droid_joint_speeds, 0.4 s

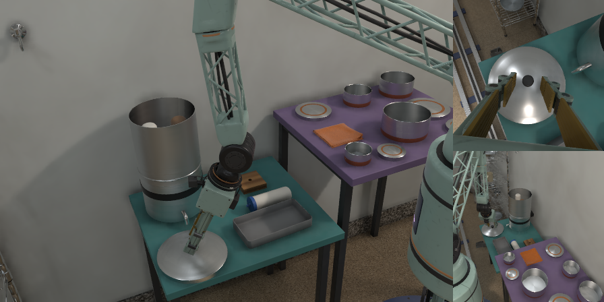R joints -19 60 127 0 -32 1, 704 238 71, 40 14 -91, 31 -95 -1, 58. Torso joints 152. Base. Camera 111 1046 983, 42 -74 -53, -88 -47 -6

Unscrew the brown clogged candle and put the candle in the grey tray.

[0.06, -0.40, 0.02, -0.01, 0.46, 1.16, 0.67, 0.000, 0.000, 0.000, 0.000]
